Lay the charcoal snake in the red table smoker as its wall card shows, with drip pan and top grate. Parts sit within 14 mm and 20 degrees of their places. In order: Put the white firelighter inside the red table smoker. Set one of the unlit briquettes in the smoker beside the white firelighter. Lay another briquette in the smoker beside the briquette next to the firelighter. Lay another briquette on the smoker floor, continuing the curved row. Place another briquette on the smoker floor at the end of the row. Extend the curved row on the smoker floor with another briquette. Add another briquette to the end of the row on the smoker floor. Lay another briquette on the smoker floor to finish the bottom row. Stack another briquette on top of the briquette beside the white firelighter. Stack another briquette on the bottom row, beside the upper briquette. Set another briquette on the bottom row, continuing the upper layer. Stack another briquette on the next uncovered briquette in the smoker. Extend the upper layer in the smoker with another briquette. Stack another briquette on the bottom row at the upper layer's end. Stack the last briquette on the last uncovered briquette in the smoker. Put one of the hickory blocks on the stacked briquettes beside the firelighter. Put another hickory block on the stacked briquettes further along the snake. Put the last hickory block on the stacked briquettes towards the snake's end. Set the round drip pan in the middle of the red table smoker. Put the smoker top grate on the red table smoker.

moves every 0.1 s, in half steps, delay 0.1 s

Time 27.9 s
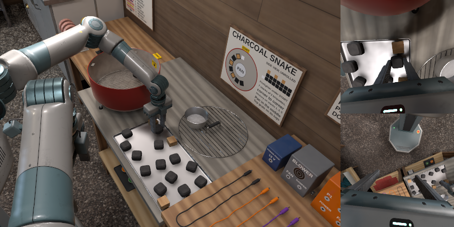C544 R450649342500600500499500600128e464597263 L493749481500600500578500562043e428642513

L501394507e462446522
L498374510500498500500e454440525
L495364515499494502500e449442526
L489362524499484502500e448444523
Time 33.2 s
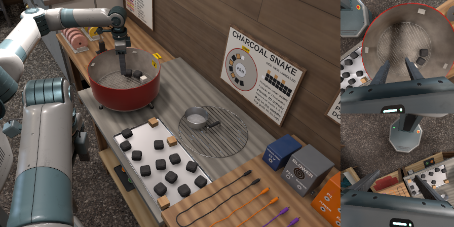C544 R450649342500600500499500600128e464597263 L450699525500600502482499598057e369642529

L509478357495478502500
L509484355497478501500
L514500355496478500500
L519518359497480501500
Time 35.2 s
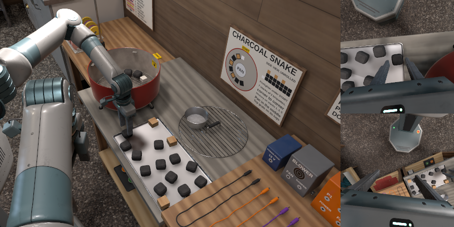C544 R450649342500600500499500600128e464597263 L457745474500600500442500581057e402642525

L503540503
L503546503
L504538502
L502524501
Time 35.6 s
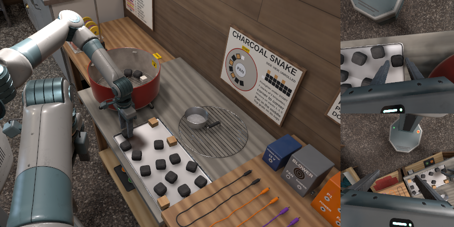C544 R450649342500600500499500600128e464597263 L457751474500600500442500581057e404643524

L502516501
hold
hold
hold
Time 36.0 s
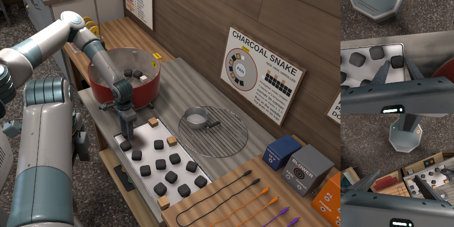C544 R450649342500600500499500600128e464597263 L457752474500600500442500581057e404644524

L503504503500500500477
hold
hold
hold
L502492501
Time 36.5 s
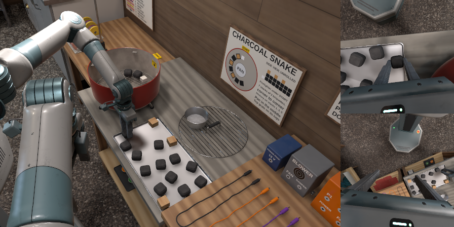C544 R450649342500600500499500600128e464597263 L457752474500600500442500581043e404644524

L502474501
L501442503
L502408505
L499382508
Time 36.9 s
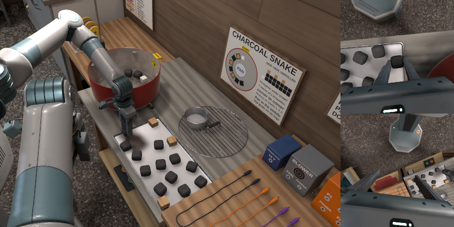C544 R450649342500600500499500600128e464597263 L457744474500600500441500581043e401642526

L500366511
L498360514499502502500
L497358521
L496358529499504502500
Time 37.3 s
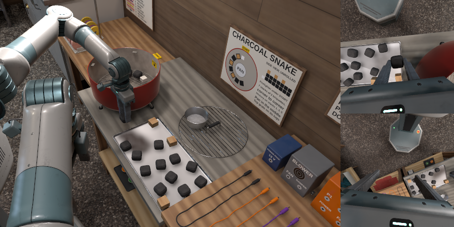C544 R450649342500600500499500600128e464597263 L457720476501600500442501581043e392638528

L492362538501504503500
L488372556501504503500
L481390577501504503500
L478424600499504502500
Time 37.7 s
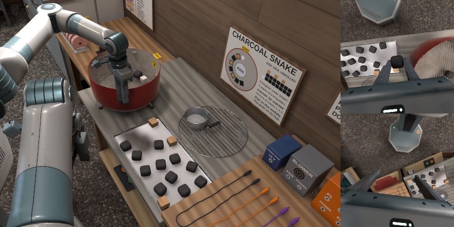C544 R450649342500600500499500600128e464597263 L455698484500600500444500583043e384637529

L471464620499504502500
Re488496477 L469500633500504500500e416532502
L468522641502504501500e415538499
L470534642502506501500e425536497
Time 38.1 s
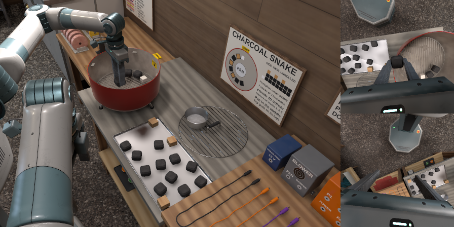C544 R450649342500600500499500600128e464597263 L449694504500600499446501584043e371641529

L470540642e430532495
L472544643502504501500e437530494
L472546643502504501500
L473550644502504501500
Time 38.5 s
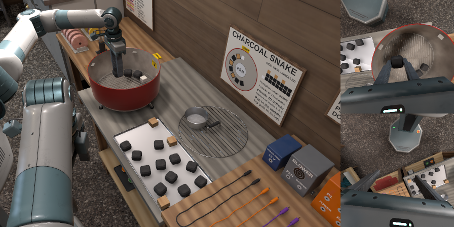C544 R450649342500600500499500600128e464597263 L444700527500600499448501585043e363645529

L474552642502504501500
L475560640503504499500
L476570634503504499500e477512497
L478584624e484512497
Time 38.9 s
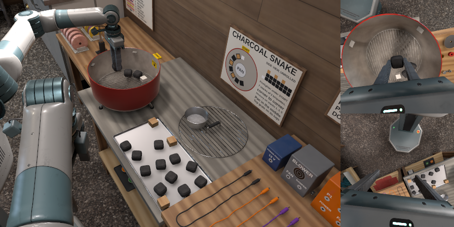C544 R450649342500600500499500600128e464597263 L439709550500600499450501587043e361645529

L483598608e492508499
L488606587e498506499
L493606560
L499594537
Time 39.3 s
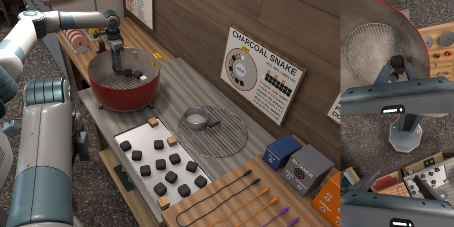C544 R450649342500600500499500600128e464597263 L436724565500600499450501587043e365645529

L500578520
L502556510
hold
hold
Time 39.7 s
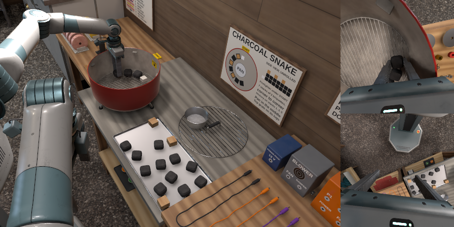C544 R450649342500600500499500600128e464597263 L436733567500600500450500587043e368644529

hold
hold
hold
hold
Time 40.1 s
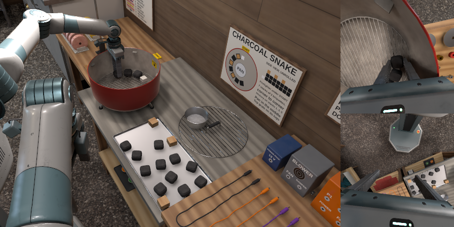C544 R450649342500600500499500600128e464597263 L436734567500600500450500587043e368644529

L504510502
hold
hold
hold
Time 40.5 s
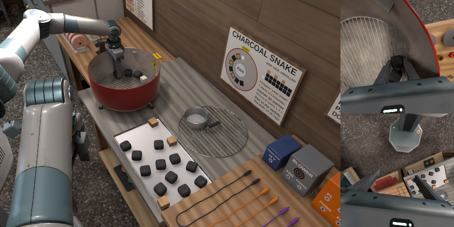C544 R450649342500600500499500600128e464597263 L436734567500600500450500587043e369644529

hold
L503506503499500502511
hold
hold
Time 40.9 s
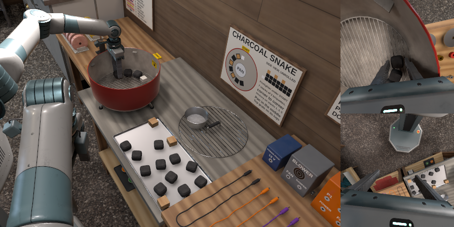C544 R450649342500600500499500600128e464597263 L436734567500600500450500587054e369644529

hold
L504498502
L506480501
L512452488
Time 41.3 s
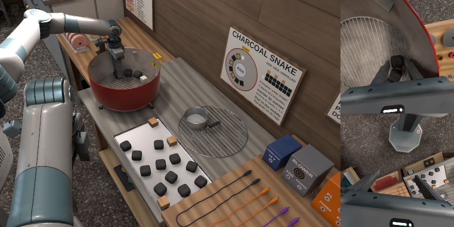C544 R450649342500600500499500600128e464597263 L436733567500600500450499587054e369644529

L521424472
L533408451
L546406431500502500500
L556414413498504499500e481504498
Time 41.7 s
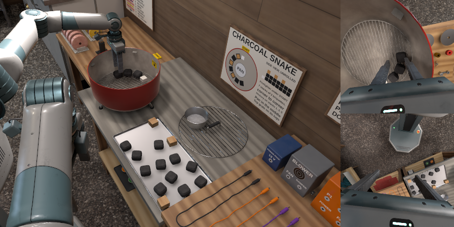C544 R450649342500600500499500600128e464597263 L440719560500600501451500587054e366644529

L564426401498506499500e500502500
L568438392497508501500e511498500
L569448388499512502500
L569458384499514502500
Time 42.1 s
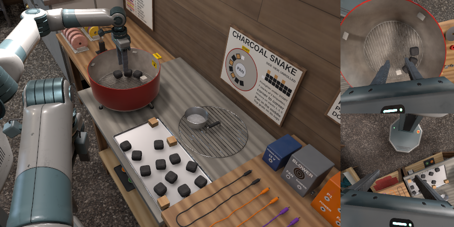C544 R450649342500600500499500600128e464597263 L449707545500600501453500589054e368643529

L570462382497514501500
L572468381497514501503
L573472379497514501500
L573480379497514501500
